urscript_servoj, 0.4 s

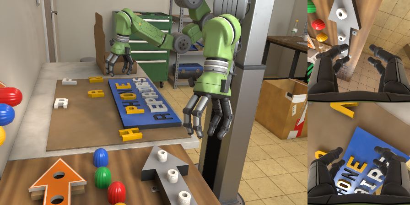R joints -8 -42 86 75 118 146 -81, 422 -162 902, 12 -4 -99, -87 -48 -8, 76, tips 18 -46 147, 18 46 147, -18 47 147, -18 -46 146. L joints 58 -25 74 82 124 142 81, 306 561 962, 18 31 -93, -95 -20 -25, 50, tips 18 33 147, 18 -33 147, -18 -33 147, -18 33 146. Torso joints 674. Base. Camera 610 1105 1292, -26 -88 -39, -96 26 6
servoj([-0.1431, -0.7416, 1.4982, 1.3097, 2.0539, 2.5511, -1.4085]) # right
rq_move(101) # right
set_thumb([0.018, -0.046, 0.147]) # right
set_index([0.018, 0.046, 0.147]) # right
set_middle([-0.018, 0.047, 0.147]) # right
set_ring([-0.018, -0.046, 0.146]) # right
servoj([1.0083, -0.4288, 1.2874, 1.4256, 2.1658, 2.4700, 1.4121]) # left
rq_move(154) # left
set_thumb([0.018, 0.033, 0.147]) # left
set_index([0.018, -0.033, 0.147]) # left
set_middle([-0.018, -0.033, 0.147]) # left
set_ring([-0.018, 0.033, 0.146]) # left
set_torso([0.674])
set_base([0.000, 0.000, 0.0000])

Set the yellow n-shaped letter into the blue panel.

servoj([0.0542, -0.2966, 1.3390, 0.9729, 2.1019, 2.5649, -1.2857]) # right
rq_move(100) # right
servoj([1.0078, -0.4291, 1.2879, 1.4254, 2.1648, 2.4704, 1.4120]) # left
rq_move(153) # left
set_index([0.018, -0.034, 0.147]) # left
set_ring([-0.018, 0.033, 0.147]) # left
set_base([0.000, 0.000, 0.0002])
